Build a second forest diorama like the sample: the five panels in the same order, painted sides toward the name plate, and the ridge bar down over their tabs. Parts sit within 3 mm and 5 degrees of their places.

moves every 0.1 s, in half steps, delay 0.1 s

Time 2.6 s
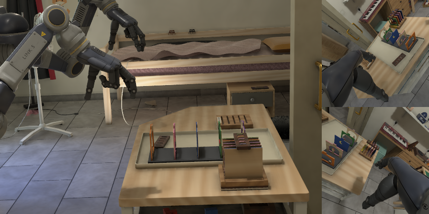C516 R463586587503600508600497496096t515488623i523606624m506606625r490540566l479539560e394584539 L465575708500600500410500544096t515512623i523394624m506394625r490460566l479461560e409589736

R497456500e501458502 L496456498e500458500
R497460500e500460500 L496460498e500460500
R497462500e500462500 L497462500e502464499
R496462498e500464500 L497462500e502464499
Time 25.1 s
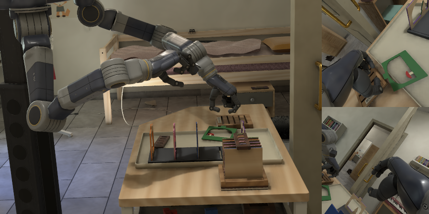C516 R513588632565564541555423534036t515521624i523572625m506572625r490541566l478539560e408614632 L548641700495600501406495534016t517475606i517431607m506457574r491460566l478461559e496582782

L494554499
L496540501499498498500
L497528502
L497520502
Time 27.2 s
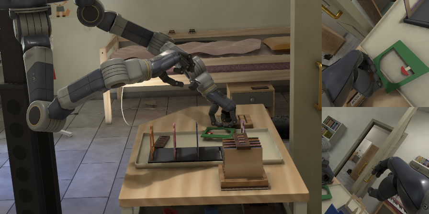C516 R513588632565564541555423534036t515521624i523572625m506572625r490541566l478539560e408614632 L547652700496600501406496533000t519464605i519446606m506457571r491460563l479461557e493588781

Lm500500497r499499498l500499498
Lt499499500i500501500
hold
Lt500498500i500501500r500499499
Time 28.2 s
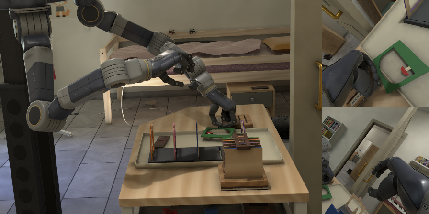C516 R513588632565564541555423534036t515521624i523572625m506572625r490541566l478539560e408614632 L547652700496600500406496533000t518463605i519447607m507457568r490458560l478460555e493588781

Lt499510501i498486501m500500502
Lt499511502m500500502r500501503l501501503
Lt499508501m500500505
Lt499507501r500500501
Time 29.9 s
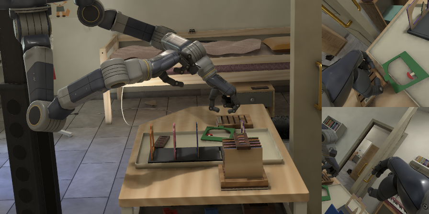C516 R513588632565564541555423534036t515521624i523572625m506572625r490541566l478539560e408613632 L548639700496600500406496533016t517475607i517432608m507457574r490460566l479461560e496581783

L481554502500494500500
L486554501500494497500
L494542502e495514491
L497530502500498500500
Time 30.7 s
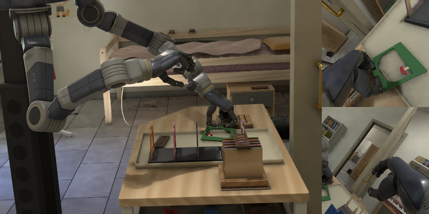C516 R513588632565564541555423534036t515521624i523572625m506572625r490541566l478539560e408614632 L545652700496600501404496529016t517475607i517432608m507457574r490460566l479461560e494588781

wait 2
Lt500497500i500504500
Lt501496500i501505500
Li501505500
Lt501497500i501505500
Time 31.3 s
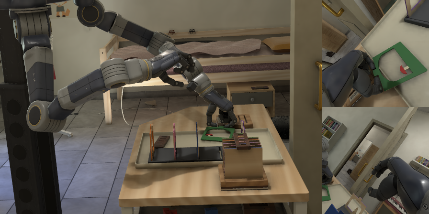C516 R513588632565564541555423534036t515521624i523572625m506572625r490541566l478539560e408614632 L545653700496600501404496529012t517473607i517435608m507457574r490460566l479461560e493588781

Lt500497500i500505500
Li500505500
Lt500497500i501505500
Lt500500499i500502499m500500499
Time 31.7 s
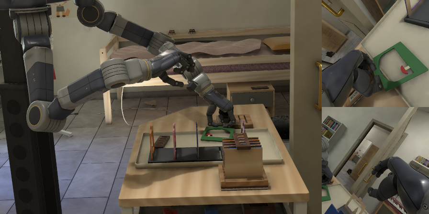C516 R513588632565564541555423534036t515521624i523572625m506572625r490541566l478539560e408614632 L545653700496600501404496529006t518470607i518441609m507457574r490460566l479461560e493588781

Lt500497497i501503497m500500497r500500497l500500498
hold
Lt500495498i501505498m500500497r500500497l501500497
Lm500500497r500500497l501499497
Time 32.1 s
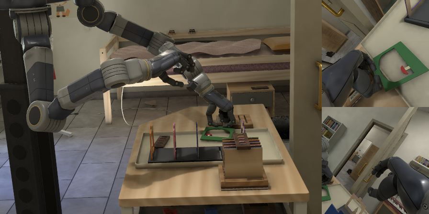C516 R513588632565564541555423534036t515521624i523572625m506572625r490541566l478539560e408614632 L545653700496600501404496529005t518469606i519440608m507457572r490460564l479461558e493588781

Lt500497499m500500497r500500497
Lt500497498m500500497r500500497l500500498
Lm500500497r500500497l500500498
hold
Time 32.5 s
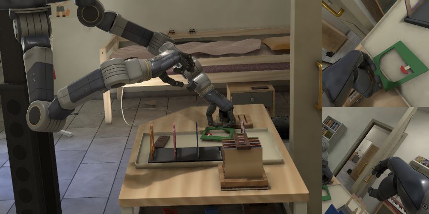C516 R513588632565564541555423534036t515521624i523572625m506572625r490541566l478539560e408614632 L545653700496600500404496529005t518468607i518441609m507456568r490460560l479461555e493588781

Lm500499498r500499498l500499499
hold
L500500503
Lm500500499r499499499l500499499
hold
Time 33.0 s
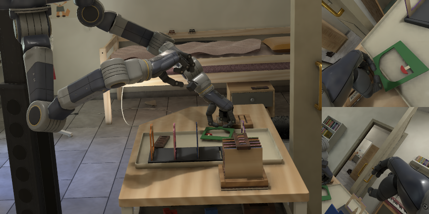C516 R513588632565564541555423534036t515521624i523572625m506572625r490541566l478539560e408614632 L545653700496600500404496529006t518468607i518441609m507455565r490459558l479460553e493588781

hold
L498492501
L498484501
L500480503
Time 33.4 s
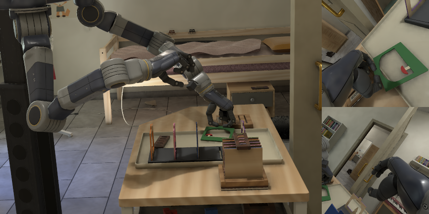C516 R513589632565564541555423534036t515521624i523572625m506572625r490541566l478539560e408614632 L545651700496600501404496529005t518468607i518440609m507456565r490458557l478459552e494587781

L500480503
L498480501
L497480500
L498478501
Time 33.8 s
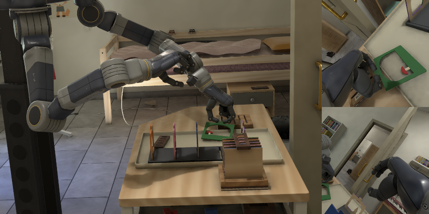C516 R513588632565564541555423534036t515521624i523572625m506572625r490541566l478539560e408614632 L545647700496600500404496529005t518468607i518440609m507456565r490458557l478459552e494586782

L498474501
L498470501
L498466501e508482501
L498460501e510478500
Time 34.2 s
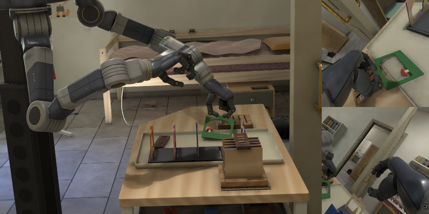C516 R513588632565564541555423534036t515521624i523572625m506572625r490541566l478539560e408614632 L545641700496600500404496529005t518468607i518440609m507456565r490458557l478459552e496583783

L497456502e510478500
L498450501
L498446501
L498444501
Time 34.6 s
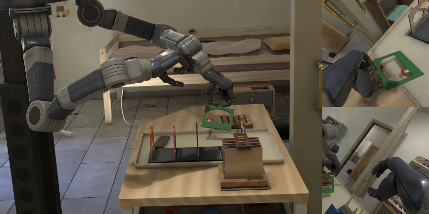C516 R513589632565564541555423534036t515521624i523572625m506572625r490541566l478539560e408614632 L545630700497600500404497529005t518468607i518440609m507456565r490458557l478459552e497578784

L498446501
L498450501
L497458502e509476498
L498466501e507478499
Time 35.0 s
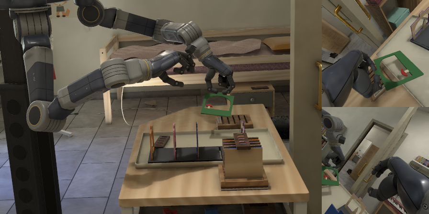C516 R513589632565564541555423534036t515521624i523572625m506572625r490541566l478539560e408614632 L545619700496600500404496529005t518468607i518440609m507456565r490458557l478459552e499574784

L500474503
L498486501
hold
hold
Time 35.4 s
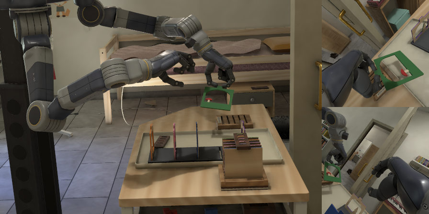C516 R513588632565564541555423534036t515521624i523572625m506572625r490541566l478539560e408614632 L545616700496600501404496529005t518468607i518440609m507456565r490458557l478459552e500572784

R504496512501502504500t500504500i500496500m500496500 L500492500503504498500
R509492521500502510500t500510500i500495500m500490500 L500484497506508495500
R511490524501502514500i500495500m500495500 L501480492509512493500
R514490524502502516500t500503500i500495500m500495500e511482479 L503480488513516490500
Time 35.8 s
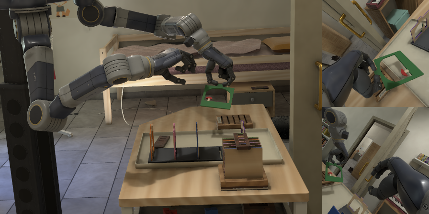C516 R515588635562568540559426533024t515527624i523568626m506566625r490541566l478539560e409613631 L546614699499600504406498533005t518468607i518440609m507456565r490458557l478459552e500570783

R514490524503502520500i500497500m501500500 L503476485517520486500
R513492523503504523500t501508498i500495499m500494498r500500499l501500499 L502472483519524482500
R511492524503504523500t500502500i500497500m500498500r500499500l501500500 L501470482518526481500t499498499i501507496r500499500
R513490526503504523500t501509498i500494499m499495499r500500499l500500499 L498472481518526481500
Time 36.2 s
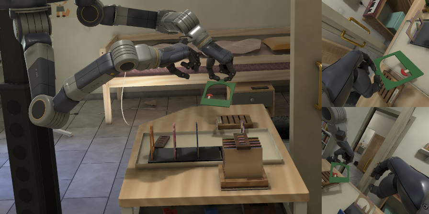C516 R518586641549577541573438529013t515534623i523562625m506561624r490540566l479539559e413607625 L547607695514597518414503551005t518468607i518440609m507456565r490458557l478459552e502564778

R514490524505504522500t502520492i499488496m499490496r500500497l500500498 L495474481517526479500e506470485
R514492524506504523500t500502500i500498500m500499500r499500500l500500501 L494474482514526479500
R514492524506504523500t499491503i501505501m501505502r500500501 L492476483513526477500
R514490524506504523500i501507502r500500502 L488478484511526476500
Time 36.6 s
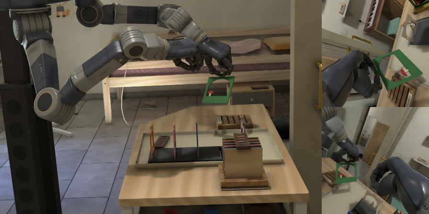C516 R521585646536583543584451525005t515539622i523558625m506559624r490540565l479539559e420601620 L547602691534591524427510568006t518469608i518441608m507456565r490457557l478459552e503558776

R514492524506502523500 L486478486511526476500
R514492524507502522500t500497501 L486478488511526476500
R514492524507504522500 L484480490509526475500
R514492524507504522500 L483484491506526475500
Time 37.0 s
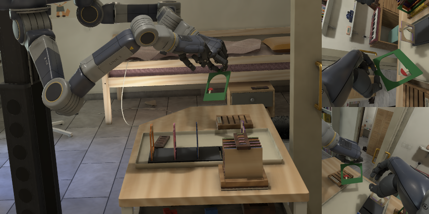C516 R524584651521585547592466520016t515531624i524562625m507562625r490540566l479539560e427594618 L545597688556580522445516582006t518469608i518441608m507456565r490457557l478459552e503556777

R514492524507504522500e532464495 L481484492505526473500e499492518
R514492524510504523500e530464496 L481486495503526475500e497492522
R513494526510504523500 L479486496502526473500
R513494523509504521500 L479488499502526473500
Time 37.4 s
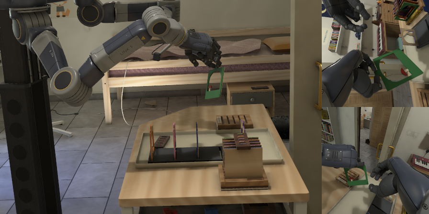C516 R527582656509585552597480516016t515531625i524562625m507562625r490540566l479539560e432589617 L543593686572568513464522591006t518469608i518441608m507456565r490457557l478459552e503554781

R513492523509502521500 L478490502499526473500
R513492523509502518500 L478492505497526474500
R513494523507504515500 L482492506497524477500
R512494521507502512500 L485492507495520481500
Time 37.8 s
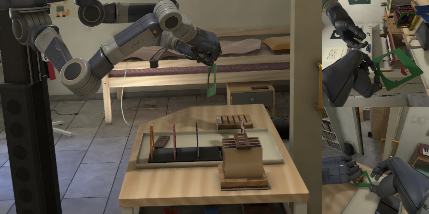C516 R530581662497581559599495512016t515531625i524562625m507562625r490540566l479539560e440582619 L538591685587550494490528596006t518469608i518441608m507456565r490457557l478459552e501558791

R510494523505502509500 L487492506496514485500e491512525
R510494523502502506500 L490494503497510490500e495502519
R506496513 L494494502498506494500e496504511
hold
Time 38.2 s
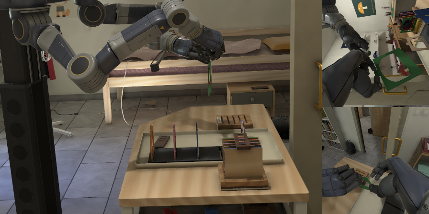C516 R533580666493579561599500512016t515531625i524562625m507562625r490540566l479539560e444580621 L537589686590542486501531595006t518469608i518441608m507456565r490457557l478459552e499560795

hold
hold
hold
hold
R506512518498508501500t500499500i500501500m500501500
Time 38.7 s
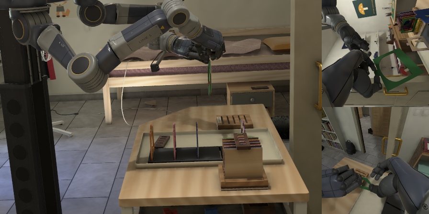C516 R533580666493579561599500512016t515531625i524562625m507562625r490540566l479539560e444580621 L537589686590542486501531595006t518469608i518441608m507456565r490457557l478459552e499560795

R513524533495516504500
R507530535494516502500
R500532528496512501500
R496526521498506501500
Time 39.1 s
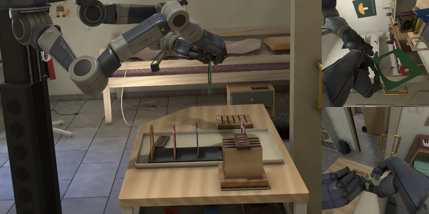C516 R535586672498581559600502502017t515530625i524563625m507563625r490540566l479539560e444582623 L537589686590542486501531595006t518469608i518441608m507456565r490457557l478459552e499560795

R497514512498504501500 Lt499496497i501505497
hold
R497500502500500500500
hold
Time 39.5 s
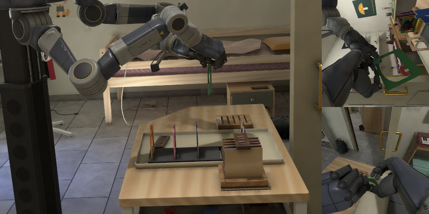C516 R535589674498581558600503499017t515530625i524563625m507563625r490540566l479539560e443585624 L537589686590542486501531595005t518468607i518441608m507456565r490457557l478459552e499560795

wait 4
R497498500
hold
hold
hold
R498500501t500506500i500495500m500495500
R497502502
R497502502t500506500i500495500m500495500
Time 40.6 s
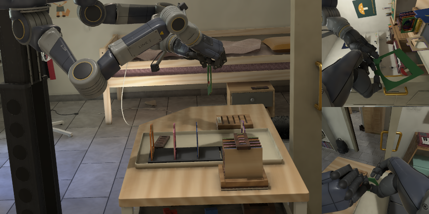C516 R535589674498581558600503499012t515533625i524561625m507560625r490540566l479539560e443585624 L537589686590542486501531595005t518468607i518441608m507456565r490457557l478459552e499560795

Rt500505500i500495500m500495500
Rt500505500i500495500m500495500
Rt500505500i499494500m500495500
Rt500502499i499498499m500499499
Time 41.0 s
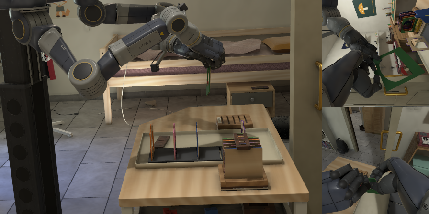C516 R535589674498581558600503499002t515538625i524556626m507555626r490540566l479539560e443585624 L537589686590542486501531595005t518468607i518441608m507456565r490457557l478459552e499560795

Rt501507497i499497498m499498498r500500499l500500498
Rt501510496i499496498m499497498r500500497l501500497
hold
Rm500496498r500500497l501501497 Lt500498498i501505498
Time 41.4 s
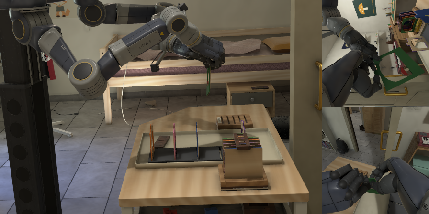C516 R535589674498581558600503499000t515540624i524555626m506555625r490540564l479539558e443585624 L537589686590542486501531595005t518468607i518440608m507456565r490457557l478459552e499560795

Rr500500497 Lt500499499i500502499
Rr500500497l500500498 Lt500501500i500499500
Rr500500497l500500498 Lt500503500i500498500
Lt500504500i500496500
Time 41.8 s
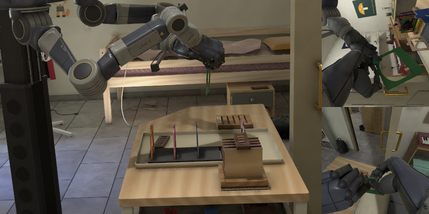C516 R535589674498581558600503499000t515540624i524555626m506554625r490540561l479540555e443585624 L537589686590542486501531595006t518469607i518440608m507456565r490457557l478459552e499560795

Rr500501497l500501498 Lt499505500i499495500
Lt499504500i499493500m500501504r500500502l500501502
Li499495499m500500506r501503504l501503503
Rr499501499l500501498 Lm500501507r500503504l501502505
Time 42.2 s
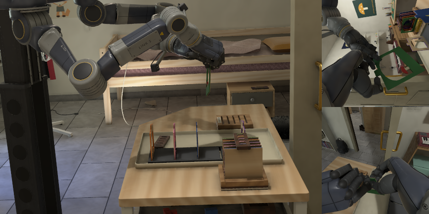C516 R535589674498581558600503499000t515540624i524555626m506554625r490541558l479540553e443585624 L537589686590542486501531595014t517474607i517434608m507456566r490458558l478459553e499560795

Lm500500505r500502504
Lt500500499l500500503
Rr500501499 L496498501m500500502r500500502
L494498502r500500502l500500502
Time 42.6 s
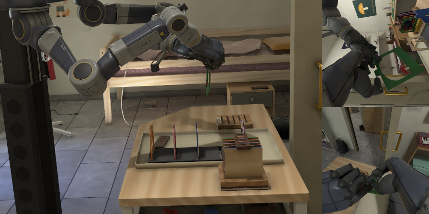C516 R535589674498581558600503499000t515540624i524555626m506554625r490542557l478541551e443585624 L537589686590542486501531595016t517475607i517432607m507457573r490461563l479461558e499560795

L487494503
L480490503r500500502
L467484506r500499501
L458480508
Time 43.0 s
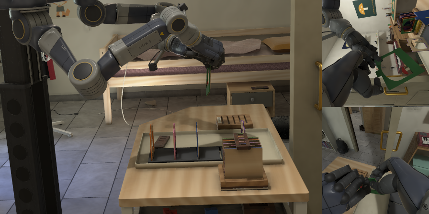C516 R535589674498581558600503499000t515540624i524555626m506554625r490542556l478541551e443585624 L533588686590542486501531595016t517475606i517432607m507457574r490461566l478461559e499559796

L469486506
L488494501
hold
hold
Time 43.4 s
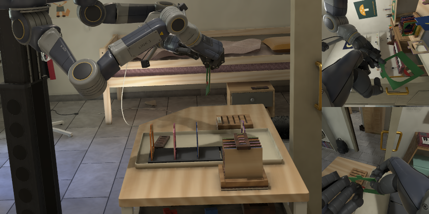C516 R535589674498581558600503499000t515540624i524555626m506554625r490542556l478541551e443585624 L528585687590542486501531595016t517475606i517432607m507457574r490460566l478461560e499559796

hold
hold
Rt500508498i499495498m500497499r500501499 L496498501
hold
